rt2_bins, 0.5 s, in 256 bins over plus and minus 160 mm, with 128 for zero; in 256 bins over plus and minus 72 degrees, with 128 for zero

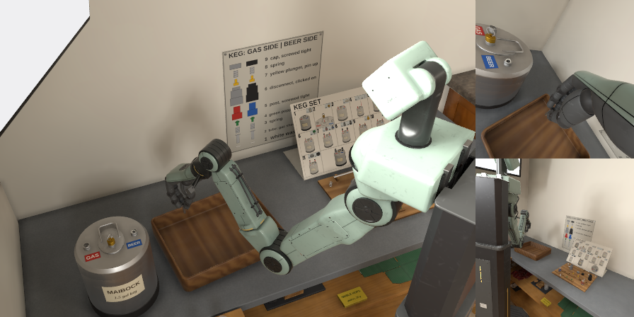R 631 95 1022, 0 0 -100, 100 7 0, 3, tips 20 45 148, 31 67 150, 8 67 149, -14 52 67. Base. Camera -234 819 2115, 51 -58 -64, -76 -64 -3

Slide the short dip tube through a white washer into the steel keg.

0 148 212 167 128 128 147 255 128 128 128 128 128 128 128 128 128 128 128 128 128 128 128
